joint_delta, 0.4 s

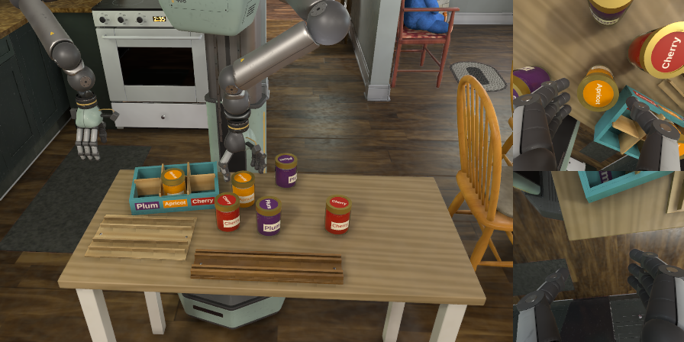R joints 79 54 -112 116 -63 -19 133, 396 -268 937, 1 0 -100, 97 25 1, 91, tips 0 -55 145, 23 54 146, 0 53 147, -23 54 147. L joints 84 42 -126 120 -58 -21 -54, 348 217 921, -3 3 -100, 79 -61 -4, 86, tips 0 52 145, 23 -51 147, 0 -51 147, -23 -51 147. Torso joints 913. Base. Camera 1441 691 1703, -78 -31 -55, -36 93 -2

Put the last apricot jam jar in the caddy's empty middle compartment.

R499500500500501499499501t500500500i500500500m500500500r500500500 L458495508465518483471478t500488500i500512500m500512500r500511500 B500500500
